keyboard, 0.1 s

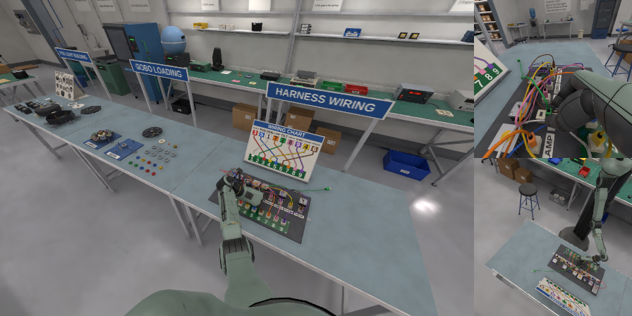R 133 817 580, 37 79 50, 81 0 -59, 2, tips 17 40 149, 21 69 151, 8 54 76, -14 52 67. Base. Head 46 42. Camera 1660, 0 67 74, 100 0 0

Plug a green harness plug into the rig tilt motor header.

> a4 w3 x2 thumb 0 -2 1 index 0 1 0
